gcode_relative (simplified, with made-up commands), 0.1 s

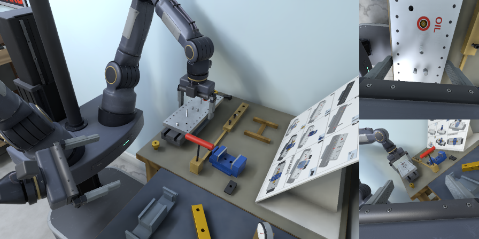R 395 -207 149, 34 93 -17, 83 -38 -40, 110. L 404 202 56, 0 2 -100, 100 -1 0, 110. Base. Camera 729 -433 547, -42 68 -60, 84 54 2

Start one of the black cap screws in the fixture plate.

T2 G91 G1 X1.4 Y0.1 Z5.9
